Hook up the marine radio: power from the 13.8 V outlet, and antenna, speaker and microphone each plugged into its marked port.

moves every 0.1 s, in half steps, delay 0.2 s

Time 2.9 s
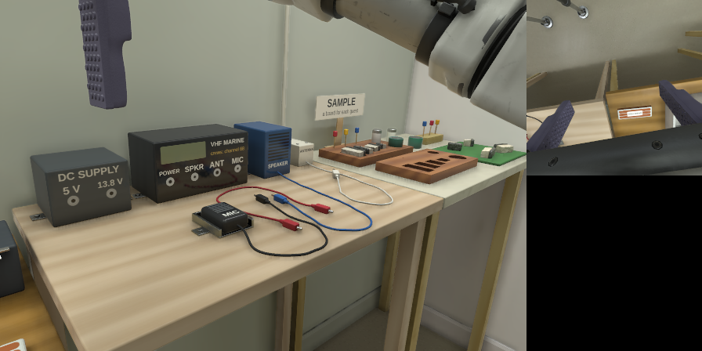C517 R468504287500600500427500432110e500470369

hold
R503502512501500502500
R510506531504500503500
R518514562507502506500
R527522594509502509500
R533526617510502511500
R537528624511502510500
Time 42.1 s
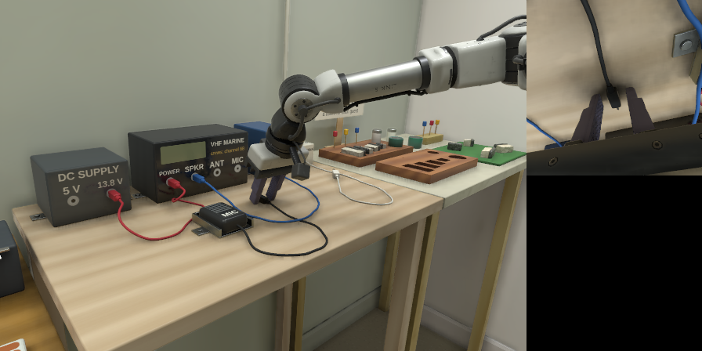C517 R498567435475591535419500442031e600494404

hold
hold
hold
hold
hold
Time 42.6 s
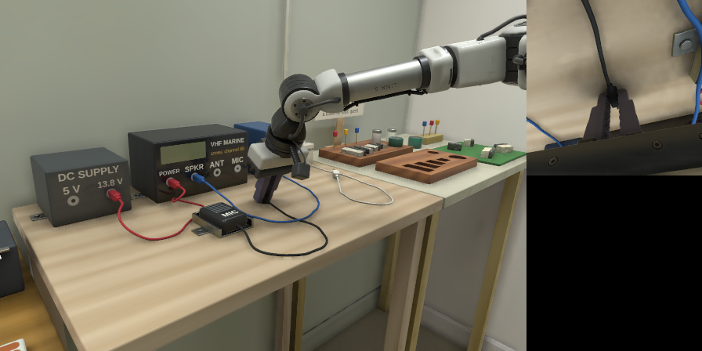C517 R498567435475591535419500442012e600494404

hold
R500490500
R499478503
R495466518500498500500
R489460538500494500500
R480466560500492500500
R473480573500490500500
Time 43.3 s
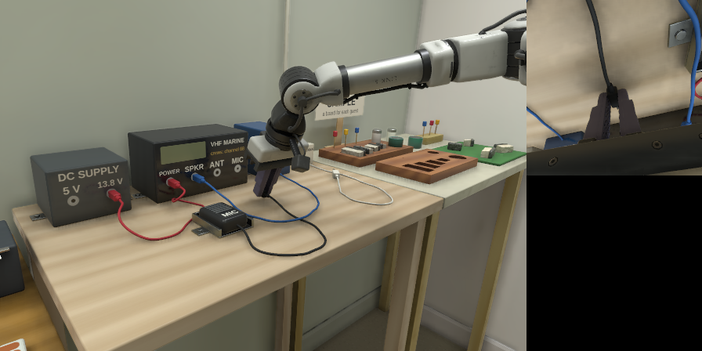C517 R497561438475591534419500441012e600491404

R472492562
R478500542501496502500
R486502522
R494500510
R497500504
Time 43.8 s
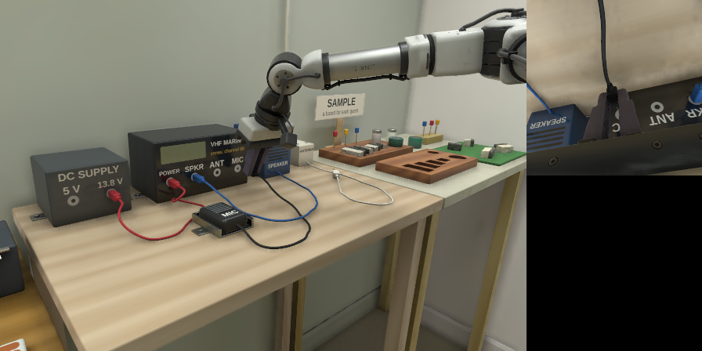C517 R491557452472591532423499436012e593493406

hold
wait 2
R498500501
R495500504
R491500509
R486500513
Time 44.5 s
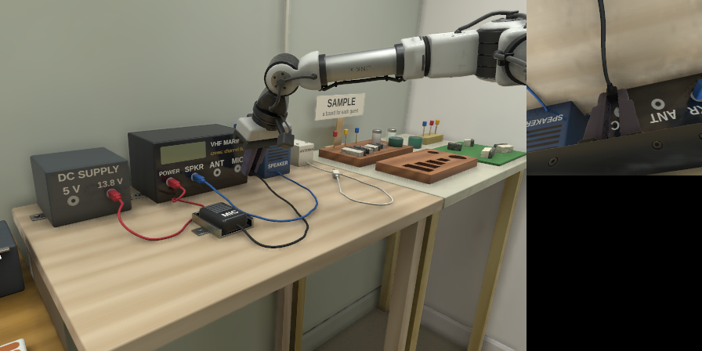C517 R490557453472590532423499436012e592493407

R485500516502500499500
R486500518503500501500
R483500521504500503500
R483500521506500504500
R485500520
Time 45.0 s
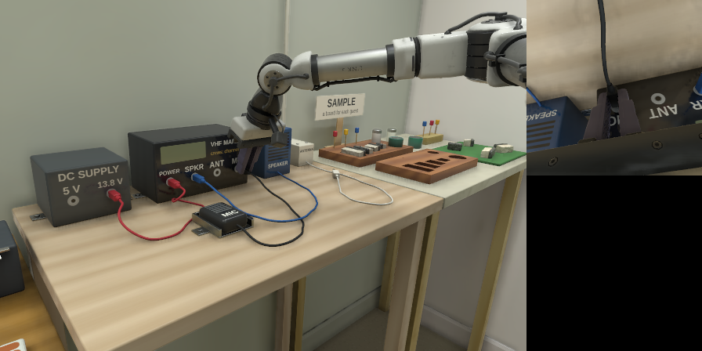C517 R487558456472590533423500436012e588494408

R484500518507500506500
hold
R486500518
R495500509504500503500
R502500499500500500500
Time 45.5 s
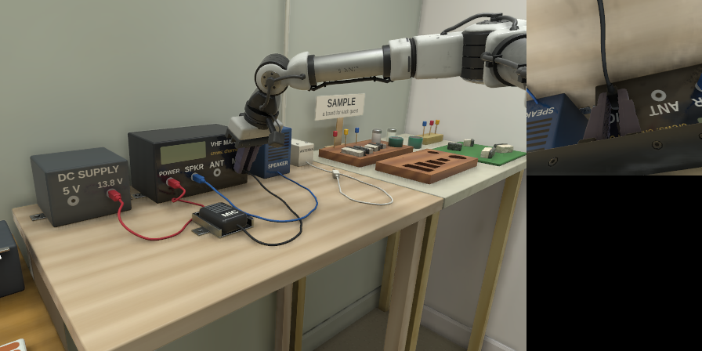C517 R486558457473590533423500436012e587494408

R503500496
R503500496
hold
hold
R503500496497500499514
hold
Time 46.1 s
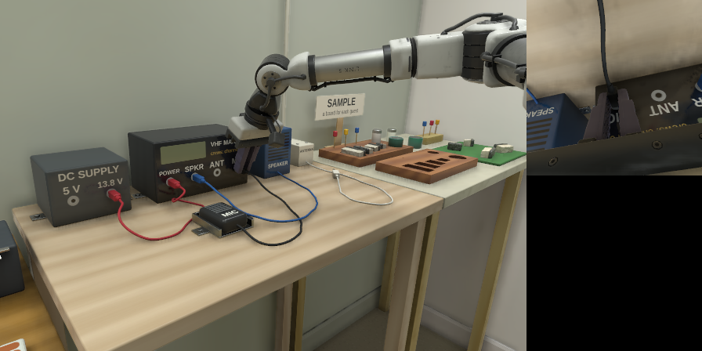C517 R486558457472590534423500436012e588493408

hold
R503500496500500500500
hold
hold
hold
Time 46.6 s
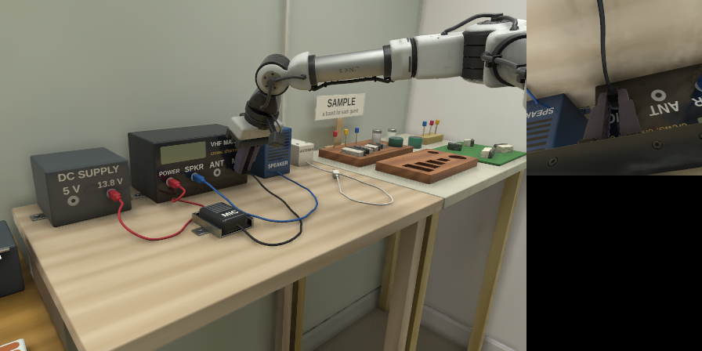C517 R486558457472590533423500436012e588494408

hold
hold
hold
R505492496
R510482493
R523474493500506500500
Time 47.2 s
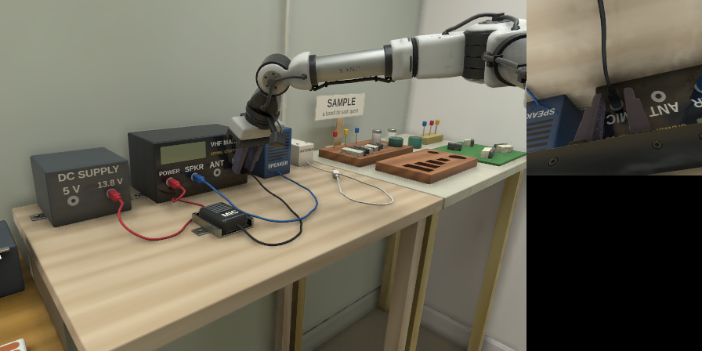C517 R487557456472590533423500436026e588493408

R542472500500512500508
R568480517500524500500
R590492531499534498500
R601502541497540499500e551498480
R606504545498542501500
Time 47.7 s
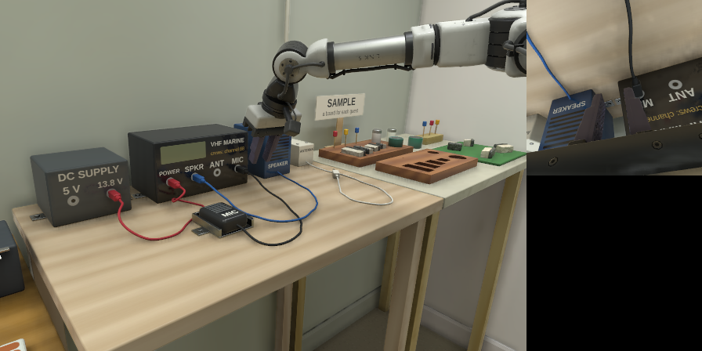C517 R502552459479590537413500450034e598488404

R608506546500542500500
R607506544499542498500
R607504544499542498500
R602506542500540500500
R585512535500534500500
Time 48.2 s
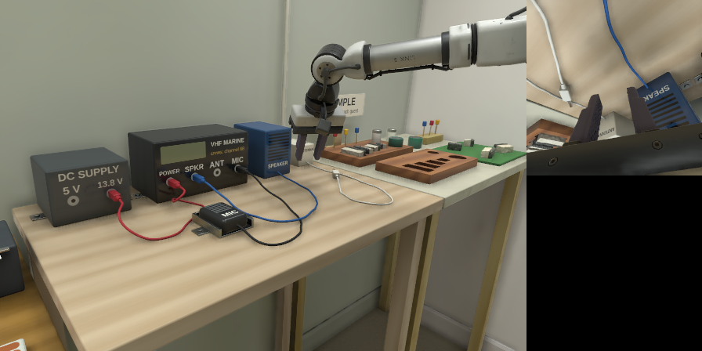C517 R531553472495591542401500488034e609487398

R563518525500526500500
R533518513502514499500
R513516505
R503508501499500498500
hold
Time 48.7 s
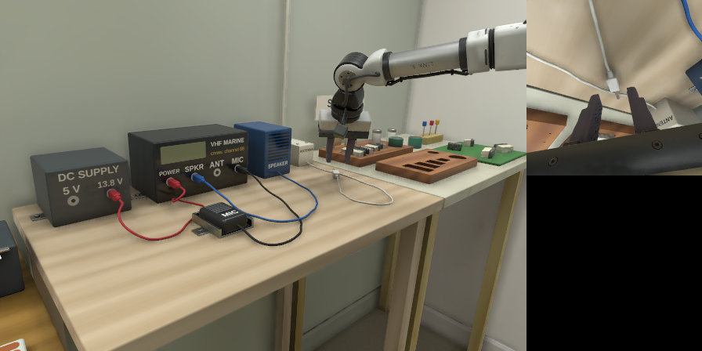C517 R545557478503591542400500507034e613489397

R498500501500500500500
hold
R500502500
R501506502
R501514506
R499524512500498500500
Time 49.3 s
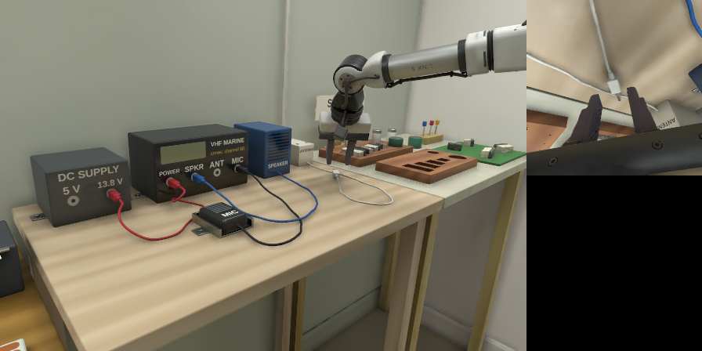C517 R545558478503591542400500507034e613489397

R498534514
R500534513
R501530511
R501518506
R502510504
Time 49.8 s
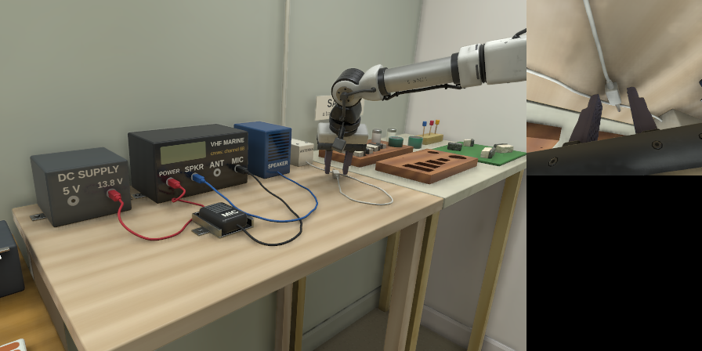C517 R545565481503591542400500507034e611494399

hold
hold
R499500498500500500466
hold
R500500500
hold
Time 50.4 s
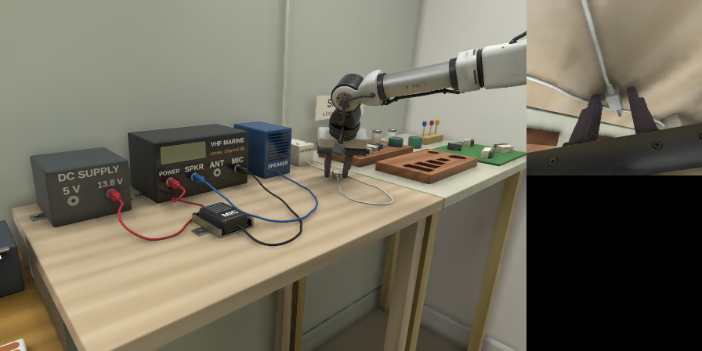C517 R545567482503591542400500507034e611495399

hold
hold
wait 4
R500492500
R497480499
R487464491500496500500
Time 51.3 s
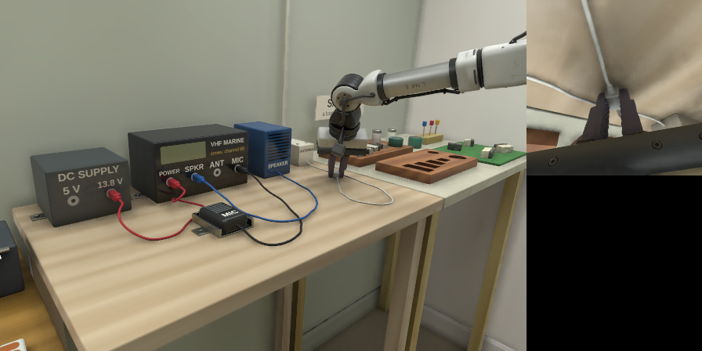C517 R545567482503591542400500507015e611495399

R473456480500490500500
R449456462500480500500
R426464447500472500500
R412472436500468500500e486488504
R406480432498466501500
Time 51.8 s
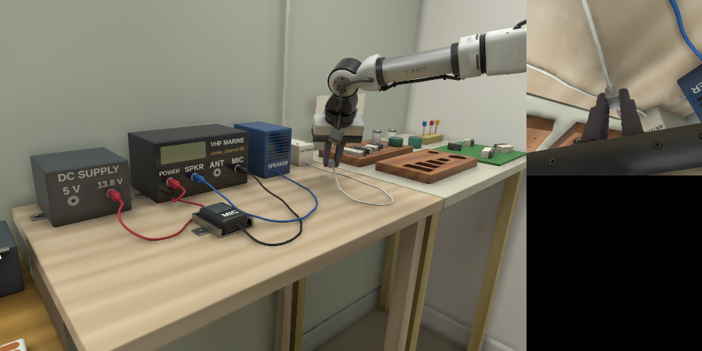C517 R537557475498591542400500496015e610488398

R403486431498466501500
R402492429500466500500
R404498428500466500500
R405502430500466500500
R405508430498466501500
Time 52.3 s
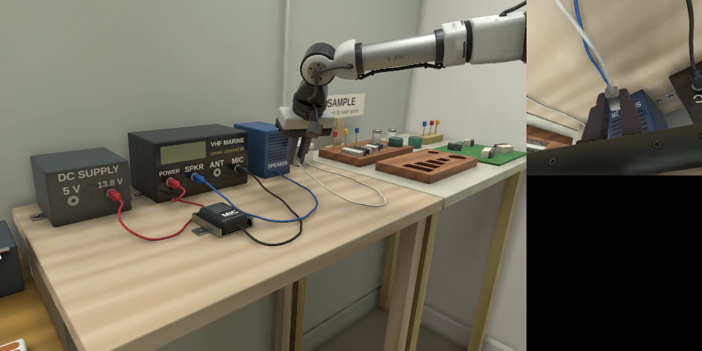C517 R511553456485591540406500465015e602486401

R408516431498466501500
R420520447500472500500
R434520469500480500500
R457514494500488500500
R476510509
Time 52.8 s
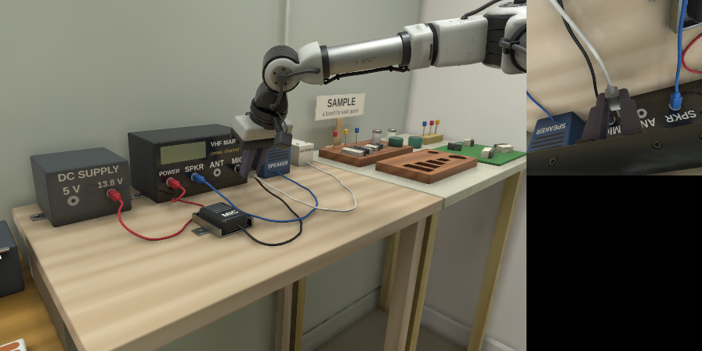C517 R487556439475591533421500439015e589489407

R488506512
R493502508
hold
hold
R500500500
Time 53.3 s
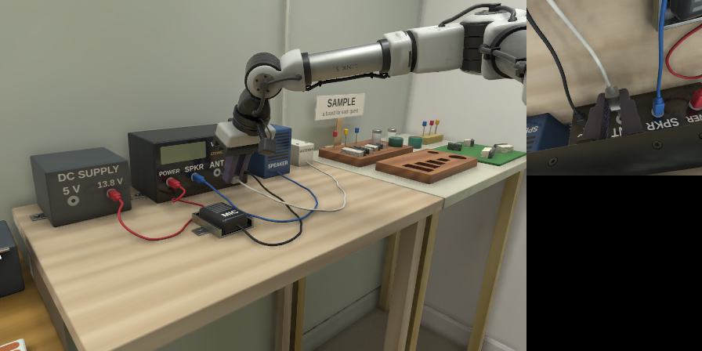C517 R482558441474591532423500436015e585490408

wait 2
R499500503
R496502506
R492502511498498501500
R488502517
R485500520
R482500522
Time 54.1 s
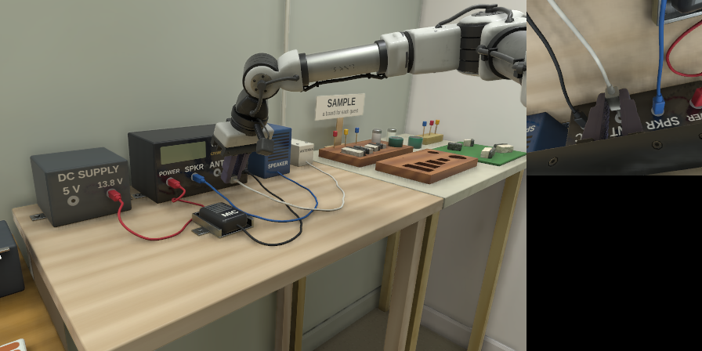C517 R481558442473591531423500436015e584491408

R483500524503500501500
R483502524
R483500524504500503500
R483500521506500504500
R488500517506500504500
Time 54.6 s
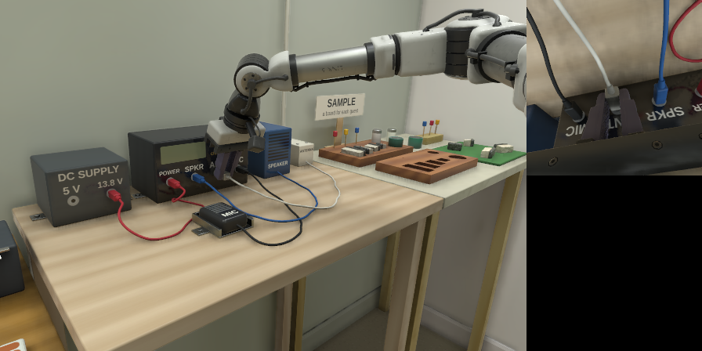C517 R476558448473591532424500435015e579493409

R485500520
R485500520507500506500
R487500519507500506500
R495500509504500503500
R503500501500500500500
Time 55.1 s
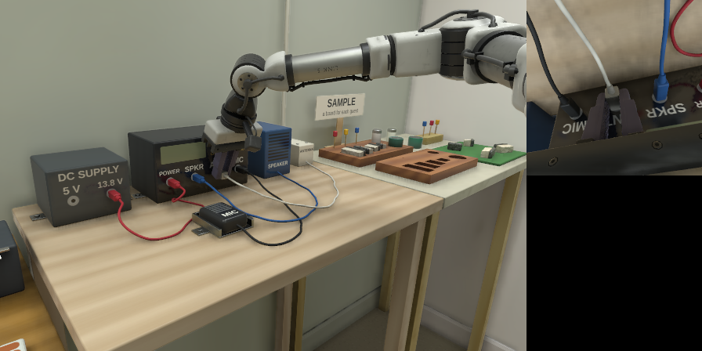C517 R475558448473591533423500436015e578493409

R504500498
hold
hold
R502500499500500500514
hold
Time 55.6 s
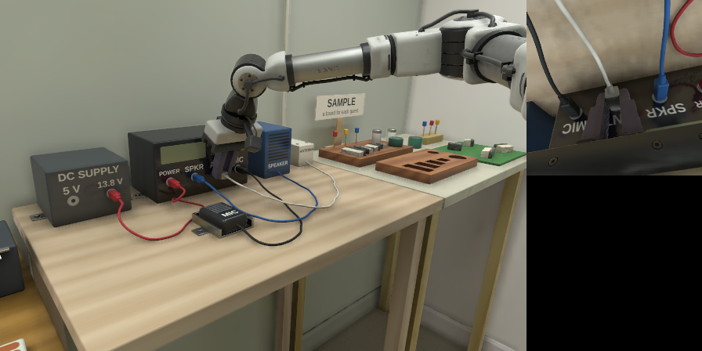C517 R475558448472590533423500436015e579492409

hold
hold
hold
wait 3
R505490496e506502499
R512476488
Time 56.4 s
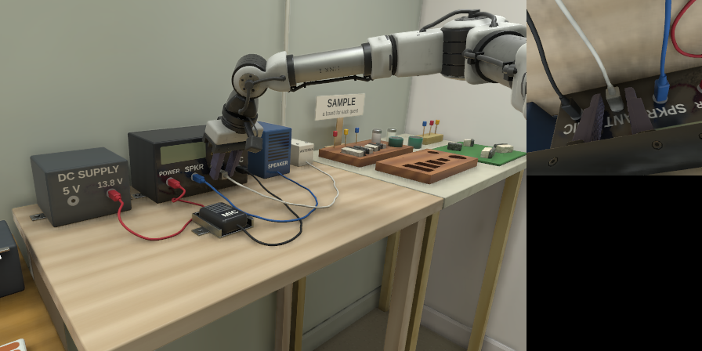C517 R476558448473591532423500436029e579492409

R523456474
R533440458500500500540
R545436445500500500540
R553438435498500501540
R559440428497500499540
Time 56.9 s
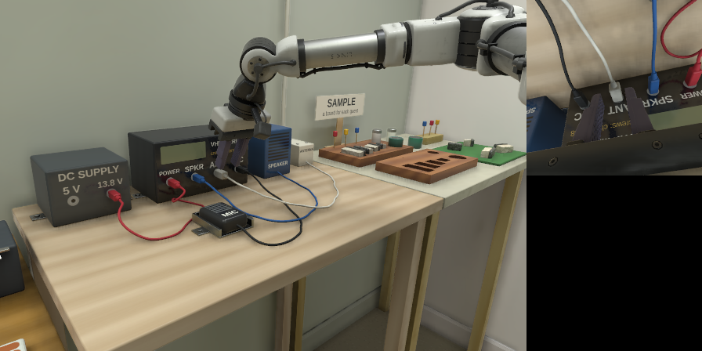C517 R482548441473590533423500436029e588485406

R557446429499500498540
R543460446500500500540
R528476465500500500531
R514490482
hold
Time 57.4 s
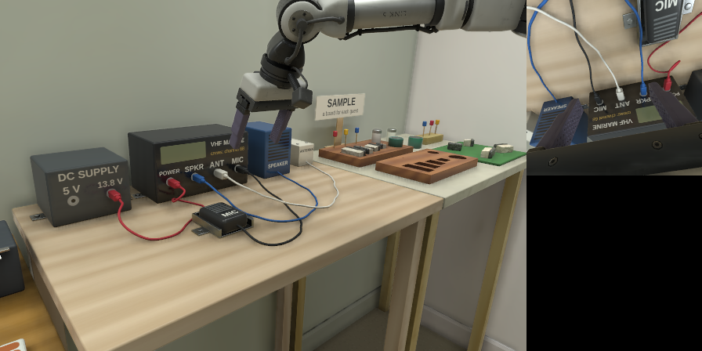C517 R496534425472590533423500436101e602476398

hold
hold
R500500500
hold
hold
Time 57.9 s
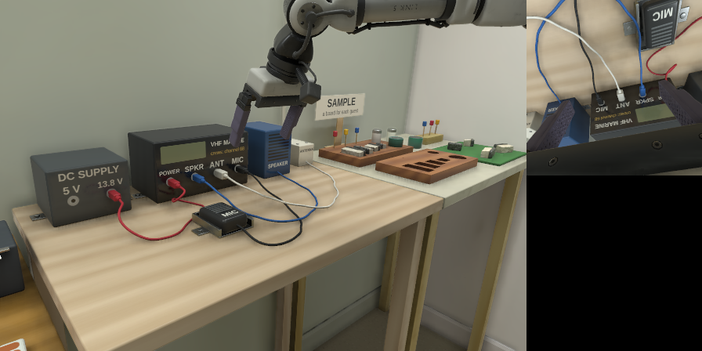C517 R497534423473591533423500436110e603476398

hold
hold
hold
hold
hold
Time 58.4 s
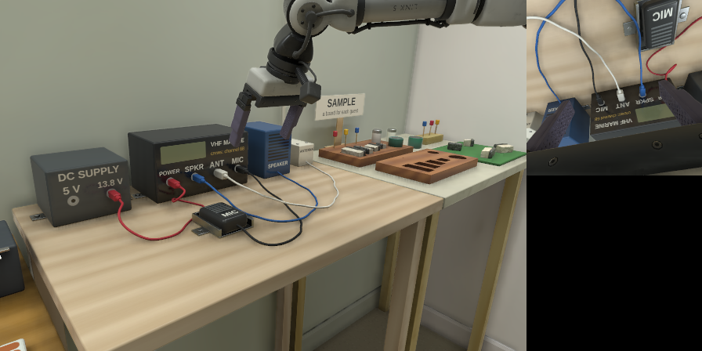C517 R497533423473591533423500436110e603476398

done
